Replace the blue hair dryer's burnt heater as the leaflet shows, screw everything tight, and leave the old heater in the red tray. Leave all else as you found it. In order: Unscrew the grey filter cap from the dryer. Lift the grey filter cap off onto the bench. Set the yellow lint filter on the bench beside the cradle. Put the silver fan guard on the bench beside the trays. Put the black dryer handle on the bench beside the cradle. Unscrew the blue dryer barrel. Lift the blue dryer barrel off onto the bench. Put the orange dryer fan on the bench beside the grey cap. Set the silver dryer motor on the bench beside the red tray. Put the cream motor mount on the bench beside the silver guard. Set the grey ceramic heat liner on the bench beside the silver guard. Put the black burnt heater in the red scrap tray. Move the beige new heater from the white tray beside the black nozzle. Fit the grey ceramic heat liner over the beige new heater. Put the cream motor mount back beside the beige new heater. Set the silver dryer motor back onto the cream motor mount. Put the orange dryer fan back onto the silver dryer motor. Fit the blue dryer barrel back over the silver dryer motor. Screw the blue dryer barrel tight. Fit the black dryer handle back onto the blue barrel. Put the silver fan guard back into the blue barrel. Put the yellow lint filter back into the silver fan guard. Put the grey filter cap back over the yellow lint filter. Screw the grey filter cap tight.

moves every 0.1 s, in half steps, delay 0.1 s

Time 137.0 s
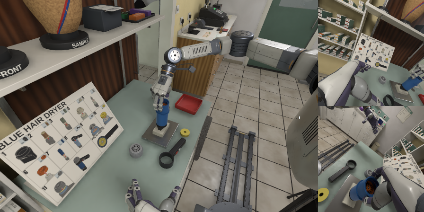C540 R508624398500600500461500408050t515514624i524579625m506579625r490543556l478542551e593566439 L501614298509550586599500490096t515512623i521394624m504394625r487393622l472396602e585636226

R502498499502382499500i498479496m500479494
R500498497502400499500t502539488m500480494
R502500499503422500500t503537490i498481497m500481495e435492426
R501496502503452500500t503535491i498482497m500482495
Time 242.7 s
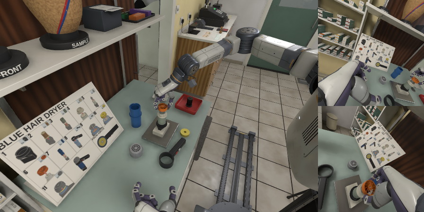C540 R508627398500600500403500476028t515518624i515577626m506545563r490542556l478542551e602563445 L501614298509550586599500490052t515499624i515408625m506457575r490460566l478461559e572585189

Rt500495500i500503500m500500506r500498506l500499504
Rm500500506l500499503
Rm500500505r500500503l500501504
Rm500499504r500500502l501499505e498494501
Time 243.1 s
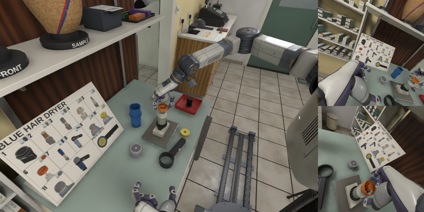C540 R508627398500600500403500476037t515511624i515582626m506544570r490540562l478540555e602563445 L501614298509550586599500490052t515499624i515408625m506457575r490460566l478461559e572585189

R500490500m500500503r500500502
R500472500r500500502
R492456503t500493500i500507500r500500502
R479448508r500500502
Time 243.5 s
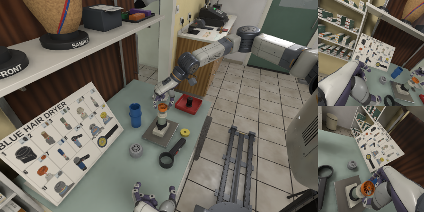C540 R508624398500600500403500476037t515511624i515582626m506544574r490540564l479539559e602562445 L501614298509550586599500490052t515499624i515408625m506457575r490460566l478461559e572585189

R454458518
R425474529e454492473
R405496535e439504462
R397512538e430516454
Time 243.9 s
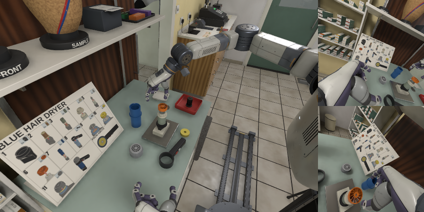C540 R498617402500600499403500476047t515504624i515589626m506544574r490540566l479539559e598559442 L501614298509550586599500490052t515499624i515408625m506457575r490460566l478461559e572585189

R398530540
R404540538501498502500
R420554532
R440558523
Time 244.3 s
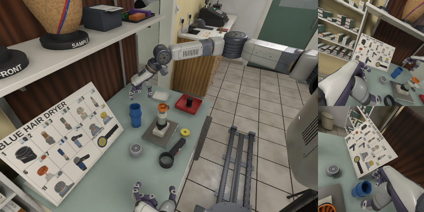C540 R479622409500600499403500475047t515504624i515589626m506544574r490540566l479539559e584564432 L501614298509550586599500490052t515499624i515408625m506457575r490460566l478461559e572585189

R464554515
R483540507
R495524503
hold
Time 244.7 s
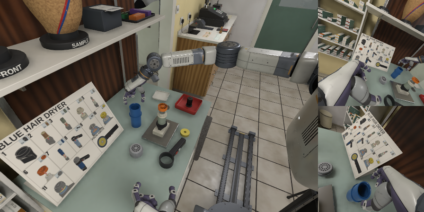C540 R472631412500600500403500475047t515504624i515589626m506544574r490540566l479539559e577572424 L501614298509550586599500490052t515499624i515408625m506457575r490460566l478461559e572585189

hold
hold
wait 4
Ri500502500m500500501
Rt500496500i502506500m499501511
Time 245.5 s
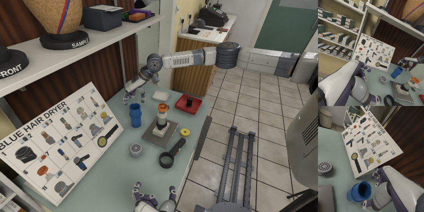C540 R473632412500600500403500475047t515504624i515589626m506544574r490540566l479539559e576573424 L501614298509550586599500490052t515499624i515408625m506457575r490460566l478461559e572585189

Rt500490500i505511500m499513534
Rt500486499i506512499m499543547
Rt500488499i506511499m501558538
Rm501548518
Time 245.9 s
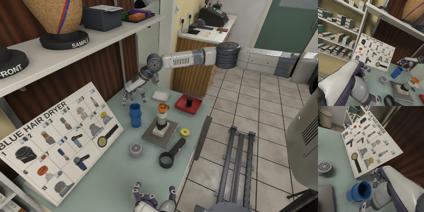C540 R473632412500600500403500475077t515492624i521601625m505568618r490540566l479539559e576573424 L501614298509550586599500490052t515499624i515408625m506457575r490460566l478461559e572585189

Rt500497499m501527502
hold
hold
Rm500501500
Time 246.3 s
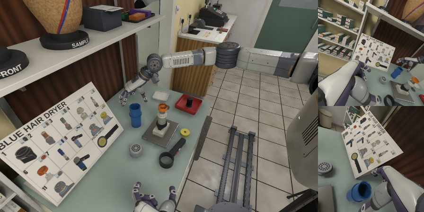C540 R473632412500600500403500475096t515488623i523604625m506607625r490540566l479539559e576573424 L501614298509550586599500490052t515499624i515408625m506457575r490460566l478461559e572585189

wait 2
R502516499502500499500t500515502i501490501m500490500
R504532499t500517502i501488501m500488500
R504548499t500514501i500489500m500489500
R500550500t500504500i500498499
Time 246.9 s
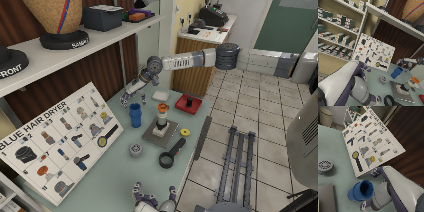C540 R473636412500600501403501475079t515501625i524594626m506597625r490540566l479539559e576574423 L501614298509550586599500490052t515499624i515408625m506457575r490460566l478461559e572585189

R500542500t500501500i500497500m500495500
R500528500m500495500e495508493
R500514500t500505500i500498500m500499500
Rt500516499i499494500m500496499r500501498l500500498
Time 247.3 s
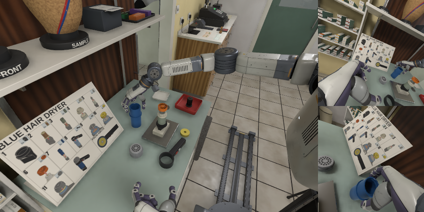C540 R473643412500600500403500475072t515504625i524590626m506591626r490540566l479539559e576578422 L501614298509550586599500490052t515499624i515408625m506457575r490460566l478461559e572585189

Rt500504500i500498500m500497500r500501500l500500499
Rt500514499i500491500m500489499r500501498l500500498
R500500500t500497500i500492500m500491500r500500502l500500501
Ri500489500m500488500
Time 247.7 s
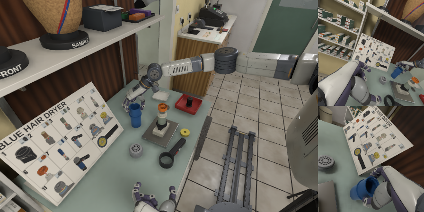C540 R473643412500600501403500475054t515515624i524584626m506584625r490541564l479539558e576578421 L501614298509550586599500490052t515499624i515408625m506457575r490460566l478461559e572585189

Rt500510499i500497500m500496500r500500501
Rt502535492i499491499m500491498r500500497l500501498
Rt505553481i498483496m500484494l501500497
Rt505551480i498477495m500478493r500500497l501501497
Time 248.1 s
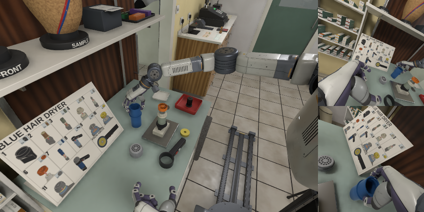C540 R473643412500600501403500475051t515516624i524582626m506582625r490541564l478540558e576578421 L501614298509550586599500490052t515499624i515408625m506457575r490460566l478461559e572585189

Rt505549479i498471493m500472491r500500497l501501498
Rt505548480r500500497l500500498
Rt505548479i497471494r500500497l500500498
Ri496473494r500500497l500500498
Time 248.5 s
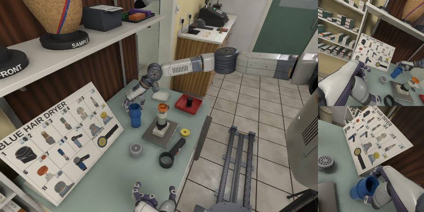C540 R473643412500600501403500475049t515517624i525582625m507582625r490540561l479540555e576578421 L501614298509550586599500490052t515499624i515408625m506457575r490460566l478461559e572585189

hold
R500488500t506550478r500501497l500501498
R500470500
R502440499500496500500
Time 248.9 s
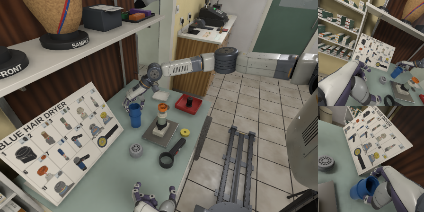C540 R473642412500600501403500475050t515517624i524582625m506582625r490541558l479541553e576578422 L501614298509550586599500490052t515499624i515408625m506457575r490460566l478461559e572585189

R507412495500490500500r499501499l500501499
R511394495500480500500
R517392493500470500500
R525400490499458498500e505458511
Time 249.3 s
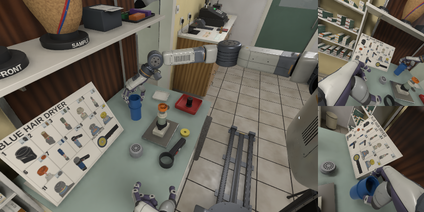C540 R475626411500600501406500467050t516517624i524582625m506582625r490542556l478542551e577571425 L501614298509550586599500490052t515499624i515408625m506457575r490460566l478461559e572585189

R529406489499450498500
R532416487499442498500
R536424485499438498500
R537434483499432498500
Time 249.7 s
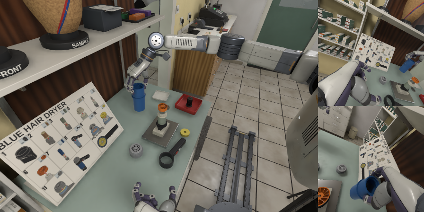C540 R480608409500600501422501437050t516517624i524582625m506582625r490542556l478542551e578564426 L501614298509550586599500490052t515499624i515408625m506457575r490460566l478461559e572585189

R539440482499430498500
R541448481499428498500
R542454483500428500500
R543460482500424500500
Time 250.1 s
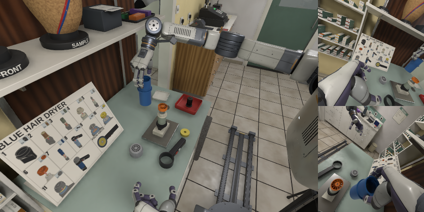C540 R488597406500600500459501409050t516517624i524582625m506582625r490542556l478542551e574560422 L501614298509550586599500490052t515499624i515408625m506457575r490460566l478461559e572585189

R543466482499422498500
R545472480499422498500
R545478480500422497500
R542484483500430497500e477476450
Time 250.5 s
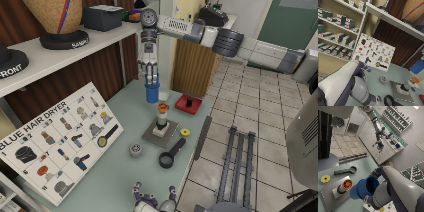C540 R496590402499600500509500400049t516517624i524582625m506582625r490542556l478542551e568556413 L501614298509550586599500490052t515499624i515408625m506457575r490460566l478461559e572585189

R534492486500444497500e486474466
R525496490502458499500e493470480
R523500491502462499500e500466486
R521502492502464499500e501464487
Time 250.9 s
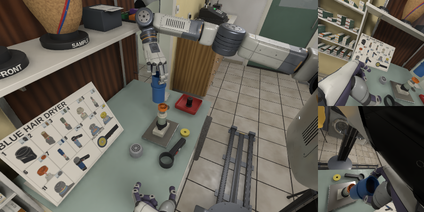C540 R502589400500600500544500410049t516517624i524582625m506582625r490542556l478542551e565551406 L501614298509550586599500490052t515499624i515408625m506457575r490460566l478461559e571585189

R524512493499460498500e504470492
R526522492499460498500e506480501
R520530493499470498500
R509528496
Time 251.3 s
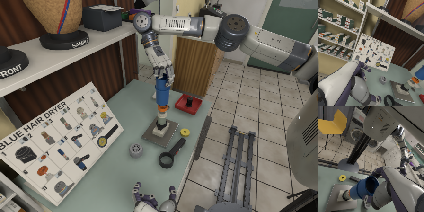C540 R507592398500600500566500425049t516517624i524582625m506582625r490542556l478542551e566545405 L501614298509550586599500490052t515499624i515408625m506457575r490460566l478461559e571585189

R503518500
R500506500500500500500
hold
hold
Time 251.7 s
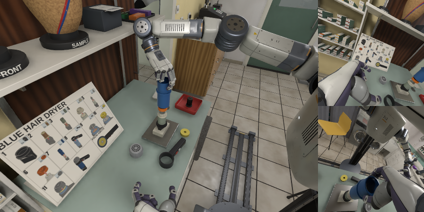C540 R507595398501600500568500427049t516517624i524582625m506582625r490542556l478542551e566545406 L501614298509550586599500490052t515499624i515408625m506457575r490460566l478461559e571585189

R500500500
hold
hold
R500502503500500503500
R500506503498500504500e506506515
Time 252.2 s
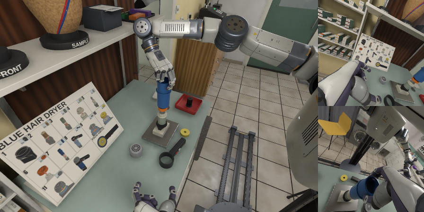C540 R507595398500600500568500427049t516517624i524582625m506582625r490542556l478542551e566545406 L501614298509550586599500490052t515499624i515408625m506457575r490460566l478461559e571585189

R500516503e507514517
R501528502
R501534502
R500534500
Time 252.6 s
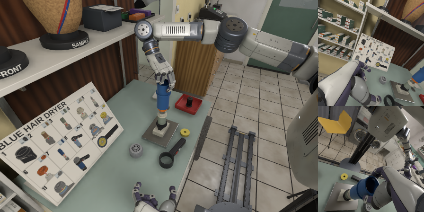C540 R507598399499600499568500427049t516517624i524582625m506582625r490542556l478542551e567547408 L501614298509550586599500490052t515499624i515408625m506457575r490460566l478461559e571585189

R499536498
R500534497
R502536499
R500536500
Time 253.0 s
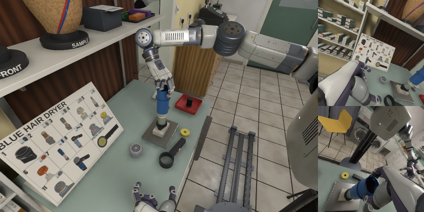C540 R507605398499600499568500427049t516517624i524582625m506582625r490542556l478542551e567551409 L501614298509550586599500490052t515499624i515408625m506457575r490460566l478461559e571585189

R500536503
R500536500
R500536500
R500534500
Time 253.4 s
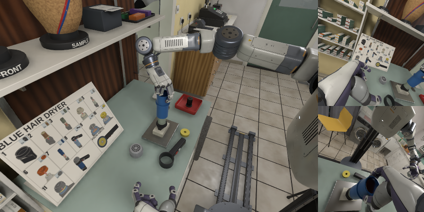C540 R507613399499600499568500427049t516517624i524582625m506582625r490542556l478542551e567555410 L501614298509550586599500490052t515499624i515408625m506457575r490460566l478461559e571585189

R500536500
R500534500
R500530500
R500524500
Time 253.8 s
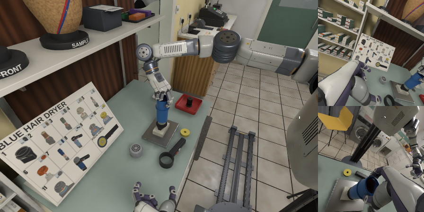C540 R507619399499600499568500427049t516517624i524582625m506582625r490542556l478542551e566559410 L501614298509550586599500490052t515499624i515408625m506457575r490460566l478461559e571585189

R499514498
hold
hold
hold
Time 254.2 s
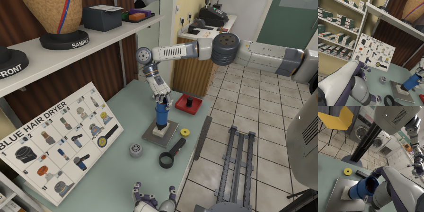C540 R507622398499600499568500427049t516517624i524582625m506582625r490542556l478542551e566561409 L501614298509550586599500490052t515499624i515408625m506457575r490460566l478461559e571585189

R503500500
R503504500
R503506500
R502510499
R500510500
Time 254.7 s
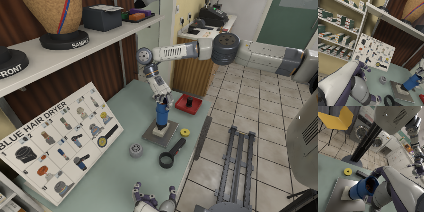C540 R507623399499600499568500427049t516517624i524582625m506582625r490542556l478542551e566561410 L501614298509550586599500490052t515499624i515408625m506457575r490460566l478461559e571585189

R500508500
R500506500
hold
hold
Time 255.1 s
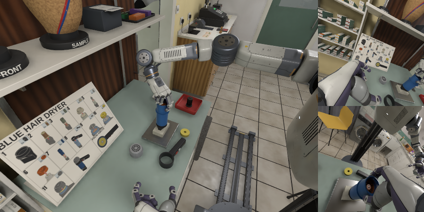C540 R507624398499600499568500427049t516517624i524582625m506582625r490542556l478542551e566562410 L501614298509550586599500490052t515499624i515408625m506457575r490460566l478461559e571585189

hold
R500502500500504500500
R500502500500524500500
R501502502500550500500
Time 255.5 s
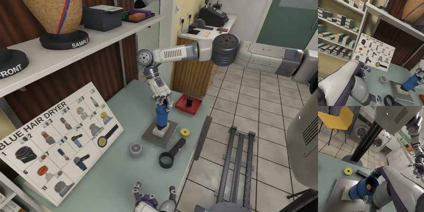C540 R507624398499600499568500426049t515517624i524582625m506582625r490542556l478542551e567562410 L501614298509550586599500490052t515499624i515408625m506457575r490460566l478461559e571585189

R502504503500580500500
R503502505498600501500
R503502505498614501500
R504502502498618501500
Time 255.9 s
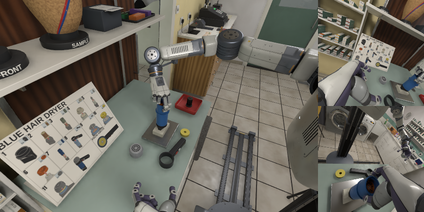C540 R508624399498600500529501404049t515517624i524582625m506582625r490542556l478542551e576560424 L501614298509550586599500490052t515499624i515408625m506457575r490460566l478461559e571585189

R503502500500620500500t507550478i497472494r500501499e592462575
R504502499498620501500e580440554
R504502499498610501500
R504502499498602501500e530400498
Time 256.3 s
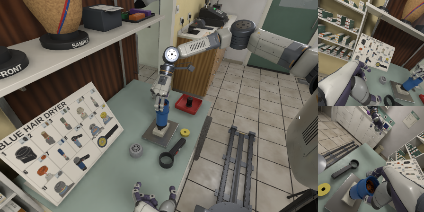C540 R508624399499600502454501411049t516517624i525582625m506582625r490543556l478542551e593553439 L501614298509550586599500490052t515499624i515408625m506457575r490460566l478461559e571585189

R503504498498584501500
R503502498500562500500
R502502499500542500500
R500502500500534500500e476434448
